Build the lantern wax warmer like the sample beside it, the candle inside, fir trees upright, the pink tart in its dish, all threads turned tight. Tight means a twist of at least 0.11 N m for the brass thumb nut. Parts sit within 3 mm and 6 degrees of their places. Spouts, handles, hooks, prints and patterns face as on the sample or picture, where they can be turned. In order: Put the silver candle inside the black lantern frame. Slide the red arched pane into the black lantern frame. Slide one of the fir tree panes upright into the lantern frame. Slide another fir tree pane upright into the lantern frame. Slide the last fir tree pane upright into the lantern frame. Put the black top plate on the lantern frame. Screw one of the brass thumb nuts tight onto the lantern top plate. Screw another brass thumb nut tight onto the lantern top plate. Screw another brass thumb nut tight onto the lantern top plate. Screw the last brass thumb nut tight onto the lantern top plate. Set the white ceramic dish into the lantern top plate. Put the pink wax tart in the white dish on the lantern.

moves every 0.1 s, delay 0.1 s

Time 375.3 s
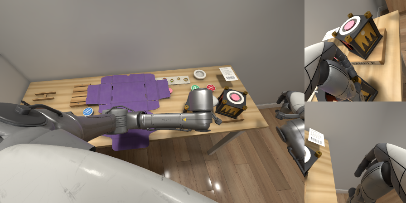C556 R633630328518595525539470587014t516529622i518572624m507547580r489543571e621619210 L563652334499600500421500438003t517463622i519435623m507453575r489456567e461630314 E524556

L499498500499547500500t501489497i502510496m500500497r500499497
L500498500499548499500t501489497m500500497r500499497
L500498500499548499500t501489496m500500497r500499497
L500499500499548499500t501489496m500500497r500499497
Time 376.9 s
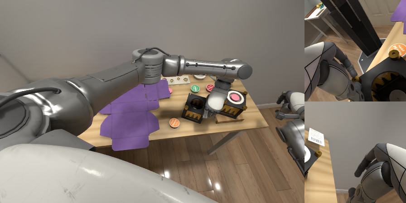C556 R633630327518595525539470587014t516529622i518572624m507547580r489543571e620618209 L563651334500600500543500590003t518463622i519434623m507452568r489454560e494583341 E524556

hold
L499499499t501492498i501508497
L499499499501498500500t500497499i500503499
L498497499501493500500t500501500i500499500
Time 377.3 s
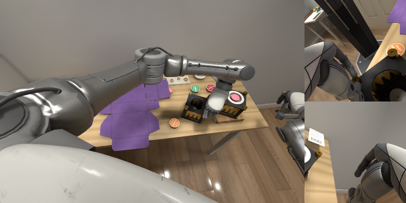C556 R633630327518595525539469587014t516529622i518572624m507547580r489543571e620619209 L563652334500600500544500590004t517463622i519434624m507452568r489454560e495582341 E524556

L498496499500485500500
L499496500500470499500t500501500e475506511
L499497500500456499500i500499500e460510515
L498498500500450499500t500503500i500497500
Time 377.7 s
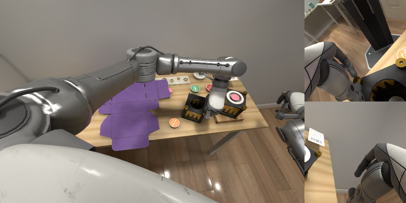C556 R633630327518595525539470587014t516529622i518572624m507547580r489543571e620619209 L563651334500600501512499599006t517465622i519433624m507452568r489454560e489583344 E524556

L497499500499448499500t499504500i499496500m500501502r500501502
L498499500499448499500m500501506r500501506
L498499500500448499500m500501509r500503507
L498500499500448498500t500501500m500501508r500502507
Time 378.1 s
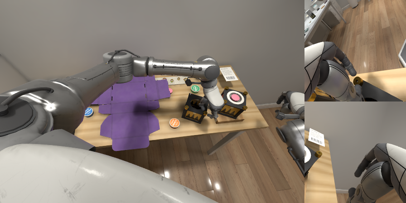C556 R633630327518595525539470587014t516529622i518572624m507547580r489543571e621619209 L564650334498600501431498572011t517468622i518429624m507453573r489455565e463592349 E524556

L498500499500449498500m500500506r500501505
L498499498500449498500t500501500r500500504e475540477
L498499498501449499500m499499502
L499500498501448499500
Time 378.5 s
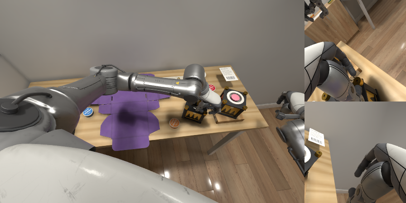C556 R633630327518595525539470587014t516529622i518572624m507547580r489543571e621618209 L563650334499600499401499513012t516469622i518429624m507453579r489457570e452602344 E524556

L499500498502448499500
L499500498502448500500m500500501
L499501499501450500500
L499502499501458500500
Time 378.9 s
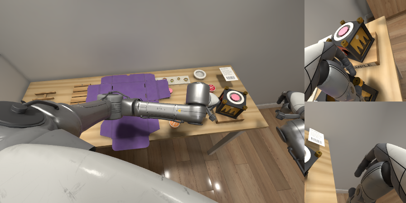C556 R633630327518595525539470587014t516529622i518572624m507547580r489543571e621618209 L563650334500600499420499440012t516469622i518429624m506453580r489457571e456621326 E524556

L499503498502469500500
L498502498502483501500
hold
hold
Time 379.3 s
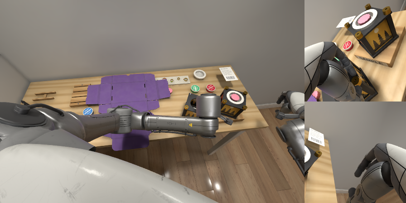C556 R633630328518595525539470587014t516529622i518572624m507547580r489543571e620619210 L563651334500600500449500414012t516469622i518429624m507453580r489457571e465629314 E524556

hold
Lt500499500i500502500
L499500499t501496500i501505500
hold
L499500500t500496500i500505500
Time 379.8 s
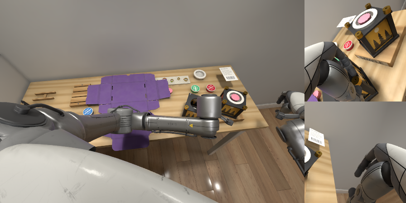C556 R633630328518595525539470587014t516529622i518572624m507547580r489543571e621619210 L563651334500600500449500414010t517468622i518430624m507453580r489457571e466629314 E524556

L499500500500501500500t501496500i500500499
L499499499500502500500t501496500
L499499499500503500500t500501500i500501499
L499499500500506500500t500497499i501507498m500500499r500500499
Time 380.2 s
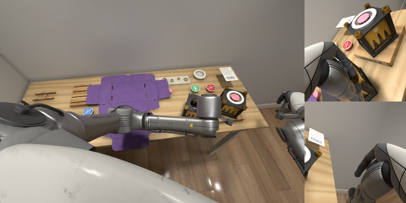C556 R633630328518595525539470587014t516529622i518572624m507547580r489543571e621618210 L563652334500600500447500415005t517464622i519432623m507453580r489457571e465628315 E524556

L499499500500514500500t500493497i501511496m500500496r500500497
L499499500500523499500t501489496i502513495e481490520
L499499500500534499500t501489496m500500497r500500497
L498499500500544500500t501489497i502510496m500500497r500500497
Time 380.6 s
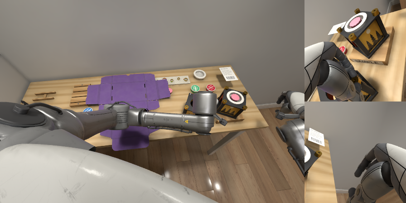C556 R633630328518595525539470587014t516529622i518572624m507547580r489543571e620619210 L563652334499600501431500428004t517464622i519435623m507453577r489456569e461626319 E524556

L499499500499549500500t501489497m500500497r500500497
L499499500499550500500t501490497m500500497r500500497
L499499500499549500500t501489497m500500497r500499497
L499499500499549500500t501489497m500500497r500499497
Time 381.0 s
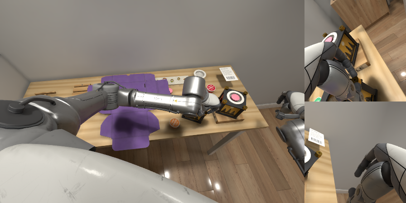C556 R633630327518595525539469587014t516529622i518572624m507547580r489543571e621618209 L564652334499600501401499490003t517464622i519435623m507453574r489456565e452612336 E524556

L499498500498549500500t501489497m500500497r500499497
L500499500498549500500t501489496m500500497e529459521
L500499500499549500500t501490496m500499497r500499498
L500498500499550500500t501490497
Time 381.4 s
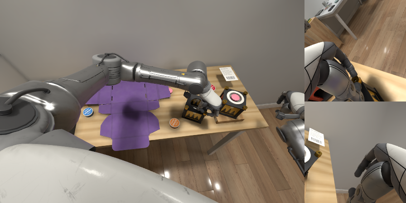C556 R633630327518595525539469587014t516529622i518572624m507547580r489543571e621618209 L563652334499600501420499560003t517463622i519435623m507453570r489455562e458592350 E524556

L500498499499549501500t501490497r500498499
L500498499499549501500t501490497
L499499499499550501500t501490496
L499499499500548501500t501490496
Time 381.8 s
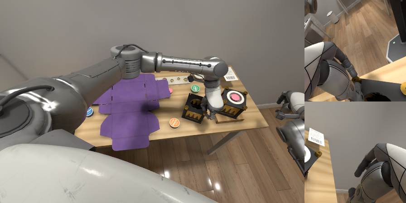C556 R633630327518595525539470587014t516529622i518572624m507547580r489543571e621618209 L564652334500600501482499598004t517463622i519435623m507452568r489453560e478584348 E524556

L499498499500540501500t501490496
L499498499500531501500t501490497
L499498499501517501500
L499498499501506501500
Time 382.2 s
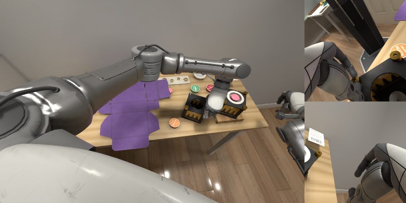C556 R633630327518595525539470587014t516529622i518572624m507547580r489543571e620618209 L563652334501600499540500591004t517463622i519435623m507452568r489453560e494581342 E524556

hold
L499499499
Lt500493497i501508496
L499499499500499500500t500497499i500503499
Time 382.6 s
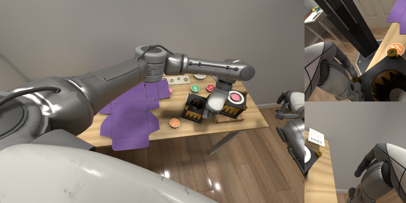C556 R633630327518595525539470587014t516529622i518572624m507547580r489543571e620618209 L564652333500600500545500589004t517463622i519435623m507452568r489453560e496580341 E524556

L499499499500498500500t500501500i500499500
L499498499500492500500
L499496499500484500500t500501500i500499500e490500506
L499496500501469500500t500501500e474504512
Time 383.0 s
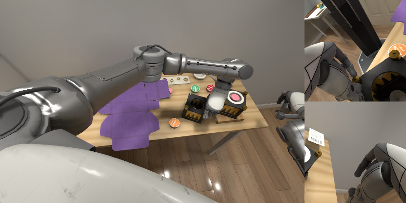C556 R633630327518595525539470587014t516529622i518572624m507547580r489543571e620618209 L564651333500600500537500593006t517465622i519433624m507452568r489453560e495581342 E524556

L498497500501454500500t500503500i500497500e457509517
L497498500500447499500i500496500
L497498501499446498500t500503500m500501502r500501502
L497499501499446498500i499499500m500501506r500502506
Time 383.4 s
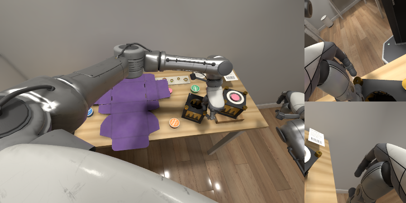C556 R633630327518595525539469587014t516529622i518572624m507547580r489543571e621618209 L564650334499600501460498592011t517468622i519429624m507452568r489453560e472585350 E524556

L498499500500446499500t500502500m500502508r500503507
L498499498500446499500m500501508r500502507
L498499498500447498500m500500506r500501505
L498499497500447498500m500499504r500500504
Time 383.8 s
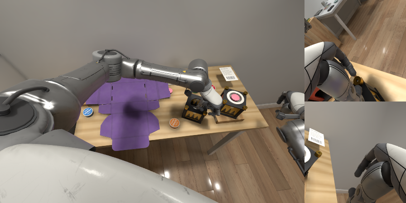C556 R633630327518595525539470587014t516529622i518572624m507547580r489543571e621618209 L563650334498600500410498544011t516469622i518429624m507454577r489456568e457590350 E524556

L499499498501446498500e490555464
L499500498502446499500r500500501
L499500499502445499500m500500501
L499500499502445499500
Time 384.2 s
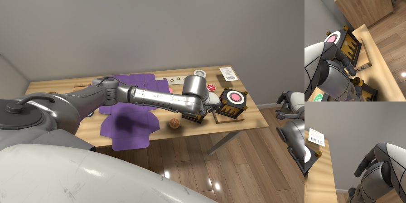C556 R633630327518595525539470587014t516529622i518572624m507547580r489543571e621618209 L563650334500600499411499455012t516469622i518429624m507453580r489456571e454616332 E524556

L498501498501448500500
L498502498501456501500e535520466
L499503498502467501500
L499502499502481501500
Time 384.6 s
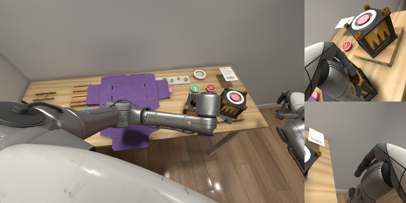C556 R633630328518595525539470587014t516529622i518572624m507547580r489543571e620619210 L563651334500600499456500410012t516469622i518429624m507453580r489456571e467627317 E524556

hold
hold
hold
hold
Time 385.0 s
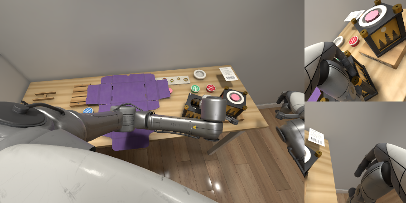C556 R633630328518595525539470587014t516529622i518572624m507547580r489543571e621619210 L563652334500600500461500408012t516469622i518429624m507453580r489456571e468627315 E524556

Le502504492
Le506513475
Le509519463
Le512518458
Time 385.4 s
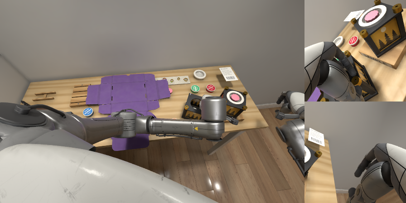C556 R633630327518595525539470587014t516529622i518572624m507547580r489543571e621619209 L563652333499600500461500408012t516469622i518429624m507453580r489456571e469630310 E524556

L499499499e514514458
Le510508471
hold
hold
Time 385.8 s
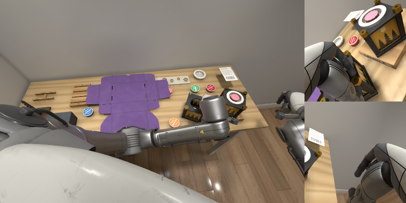C556 R633630328518595525539469587014t516529622i518572624m507547580r489543571e620619210 L563651334500600500461500408012t516469622i518429624m507453580r489456571e474636294 E524556

hold
hold
Lt500499500i500502500
L499500500t501496500i501505500e498498509
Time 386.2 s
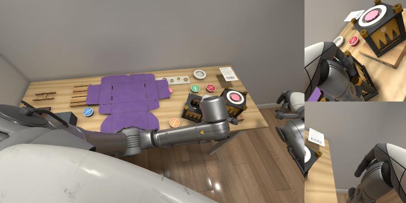C556 R633630328518595525539470587014t516529622i518572624m507547580r489543571e620619210 L563652334500600500461500408012t516469622i518430624m507453580r489456571e474636294 E524556

Le496497513
Lt501496500i501505500
Lt501496500i500500499e499497506
L499499499500501500500t501496500
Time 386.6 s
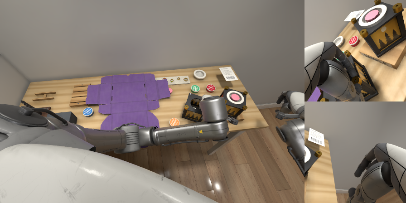C556 R633630328518595525539470587014t516529622i518572624m507547580r489543571e621619210 L563652334500600500461500408006t517465622i519434624m507453580r489456571e473635297 E524556

Lt500497499i500505498
L499499500500501499500t501489496i502515494m500500497r500500498
L499499500500503499500t502481492i504522489r500500497
L499499499500506500500t502479491i505522488m500500496r500500497
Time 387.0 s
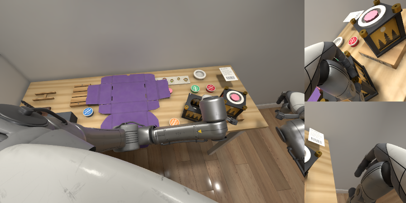C556 R633630328518595525539470587014t516529622i518572624m507547580r489543571e620619210 L563652334500600501460500409003t517464622i519435623m507453578r489456570e472635298 E524556

L499498499500511500500t502478491m500500497r500500497e491497514
L499498499500518500500t502478491m500500497r500500497e480490533
L499499500500529500500t502478491m500500497r500500497e470480551
L499499500499537500500t502478491m500500497r500500497e467477551
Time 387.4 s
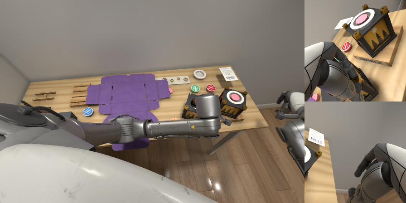C556 R633630328518595525539469587014t516529622i518572624m507547580r489543571e620619210 L563652334500600501440500420003t517463622i519436623m507453574r489456566e467633306 E524556

L499499500499540500500t502478491m500500497r500499497
L499499500500541500500t502478491m500500497r500499497
L499499500500541500500t502478491m500500497r500499497
L499499500499540499500t502478491m500499497r500499498
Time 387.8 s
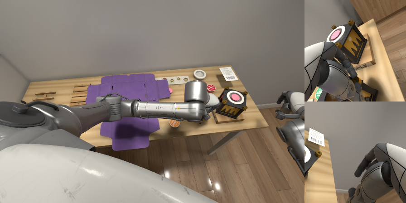C556 R633630327518595525539469587014t516529622i518572624m507547580r489543571e621618209 L563652334499600501405499469003t517463622i519436623m507453571r489455562e455623325 E524556

L499499500499541499500t502478491
L499499500500541500500t502478491r500498499
L499500500500540500500t502478491m500499499
L500500500499540500500t502478490
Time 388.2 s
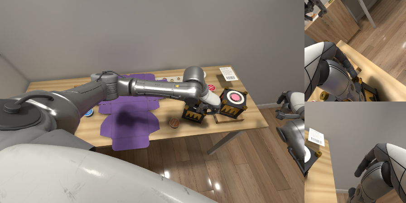C556 R633630327518595525539469587014t516529622i518572624m507547580r489543571e621618209 L564652334499600501404499529003t517463622i519436623m507452568r489454560e452607340 E524556

L499500500499541500500t502478491
L499500500500541500500t502478491e533478508
L500500500500541500500t501478491
L500500500500541500500t501478491
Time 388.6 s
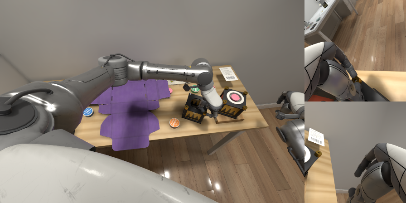C556 R633630327518595525539469587014t516529622i518572624m507547580r489543571e621619209 L563652334500600501439499579003t517463622i519436623m507451568r489453560e462594348 E524556

L499500499500541501500t501478491
L499500499500540501500t501478491
L499500499500534501500t501478490
L499500499500526500500t501478490
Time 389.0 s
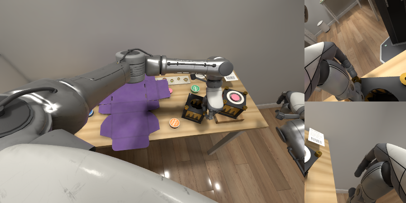C556 R633630327518595525539470587014t516529622i518572624m507547580r489543571e620619209 L563652334500600500493500600003t517463622i519435623m507451568r489453560e479588346 E524556

L499500499500515500500t501478491
Lt501478491
Lt501478491
Lt501478491
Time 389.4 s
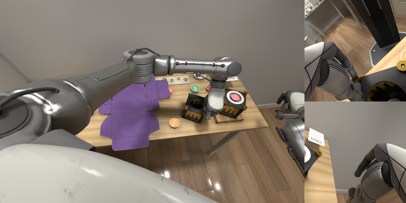C556 R633630327518595525539470587014t516529622i518572624m507547580r489543571e620619209 L564652334500600500510500599004t517463622i518435623m507451568r489453560e486586344 E524556

L498500500500502500500t501478490
L498500500500503500500t501478490
L499500499500505500500t501478490
L499500499500511500500t501479491
L498500499500515500500t501479491
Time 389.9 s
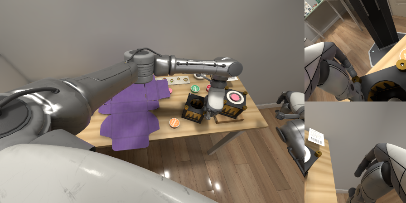C556 R633630327518595525539469587014t516529622i518572624m507547580r489543571e620619209 L564652334500600500514500599004t517463622i518435623m507451568r489453560e487585344 E524556

L499500499500514500500t501478491
L499500499500510500500t501478491
L499500499500506500500t501478491
Lt501478490
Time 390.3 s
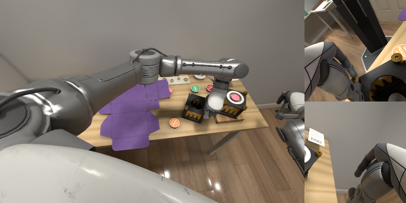C556 R633630327518595525539469587014t516529622i518572624m507547580r489543571e621619209 L563652334500600500532500595004t517463622i518435623m507451568r489453560e492584342 E524556

Lt501478491
Lt501478491
L499499499t501478491
Lt501478491
Lt501478491
Lt501478491
L499499499t501478491
Lt501478490
Lt501478490
Lt501478490
Lt500479491i504521489
Lt500490497i502511496
Lt500501500i500501500
Li499500500
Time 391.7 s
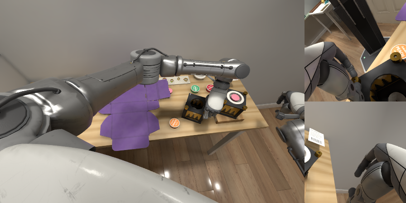C556 R633630327518595525539470587014t516529622i518572624m507547580r489543571e621619209 L563652334500600500533500594004t517463622i519435624m507451568r489453560e492584342 E524556

Lt500501500i500499500
Lt500501500
Lt500501500i500499500
Lt499505500i499495499m500500501r500501501
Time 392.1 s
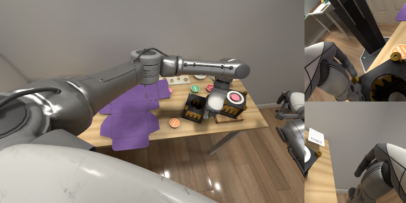C556 R633630327518595525539470587014t516529622i518572624m507547580r489543571e620619209 L563652334500600500534500594007t517466622i519433624m507451568r489453560e492584342 E524556

Lt499506500i499494499m500501506r500502505
Lt499504500r500503507
Lt500501500i500499500m500500506r500503507
Lm500500506r500501506
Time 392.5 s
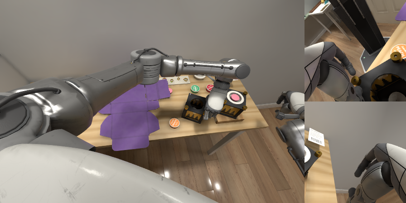C556 R633630327518595525539470587014t516529622i518572624m507547580r489543571e620619209 L563652334500600500534500594015t516471622i518427623m507452573r489456566e492584342 E524556

Lm500500506
Lm500501505r500500503
hold
hold
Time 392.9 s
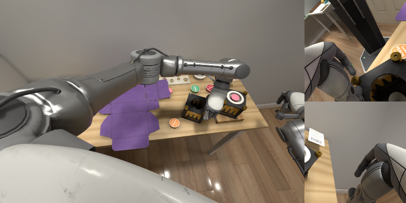C556 R633630327518595525539470587014t516529622i518572624m507547580r489543571e620619209 L563652334500600500534500594014t516470622i518428623m507453580r489457571e492584342 E524556

L498494499
L499486499
L500478500e502484506
L499472500e502474510
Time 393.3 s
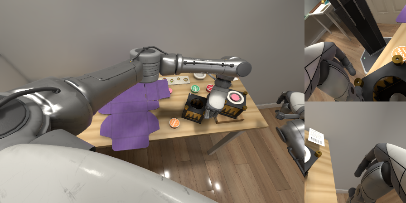C556 R633630327518595525539470587014t516529622i518572624m507547580r489543571e620619209 L563648333500600500534500594013t516470622i518428623m507453580r489457571e492583342 E524556

L499472499
L498478499
L498486499
hold
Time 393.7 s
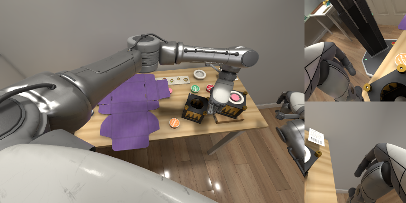C556 R633630327518595525539470587014t516529622i518572624m507547580r489543571e620619209 L563638334500600501534499594013t516470622i518428623m507453580r489457571e491574346 E524556

hold
hold
L499499499 B501496505
B505487518
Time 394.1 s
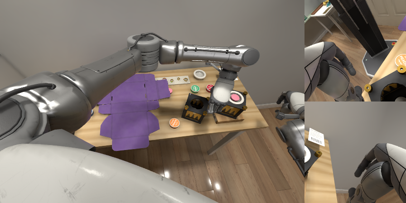C556 R633630327518595525539470587014t516529622i518572624m507547580r489543571e620619209 L564637334500600500534500594013t516470622i518428623m507453580r489457571e491574347 E524556

B510476535
B514465549
B518458559
B520454564
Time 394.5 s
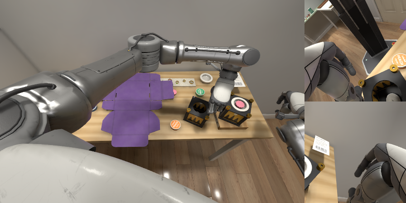C556 R633630328518595525539469587014t516529622i518572624m507547580r489543571e618619207 L564637334500600500534500594013t516470622i518428623m507453580r489457571e493574347 E524556

B519455564
B517459559
B514466549
B510476534
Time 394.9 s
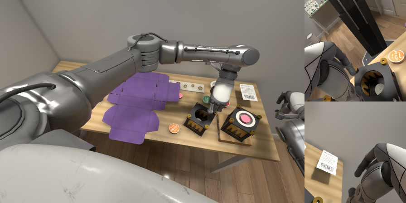C556 R632630327517595525539470587014t516529622i518572624m507547580r489543571e617619207 L563637334500600500534500594013t516470622i518428623m507453580r489457571e490574347 E524556

B505489517
hold
hold
hold
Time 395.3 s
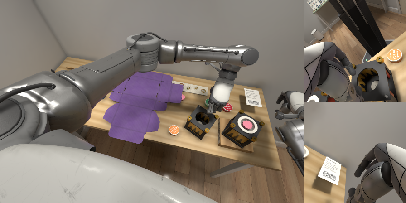C556 R632630327518595525539469587014t516529622i518572624m507547580r489543571e620619209 L563637333500600500534500594013t516470622i518428623m507453580r489457571e491574347 E524556

hold
hold
hold
hold
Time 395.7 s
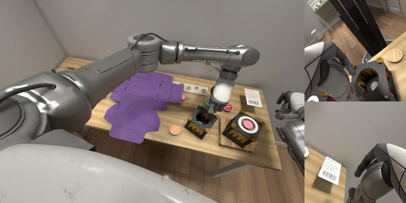C556 R633630327518595525539470587014t516529622i518572624m507547580r489543571e620619209 L564637334500600500534500594013t516470622i518428623m507453580r489457571e491574346 E524556

hold
L495498502500496498500t500501500i500499500
L492497506501491497500
L488497509501486495500
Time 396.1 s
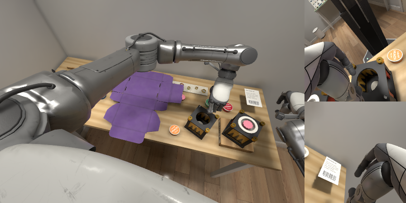C556 R633630327518595525539469587014t516529622i518572624m507547580r489543571e620619209 L563637335501600501529499596014t516471622i518428623m507453580r489457571e490574347 E524556

L486496511501483494500
L484496512501482494500
R499499499 L485496512501482494500
L485496511502482493500
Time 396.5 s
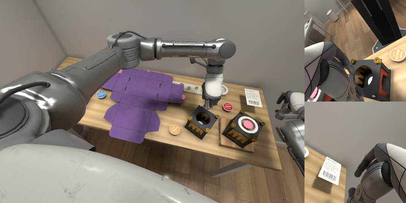C556 R633630327518595525539469587014t516529622i518572624m507547580r489543571e620619209 L558636340509600504504496600015t516471622i518427623m507453580r489457571e475576353 E524556

L485495511502482493500
L485496512501482494500e463503504
L485496512501482494500e464503502
L484496511501482493500e463505500
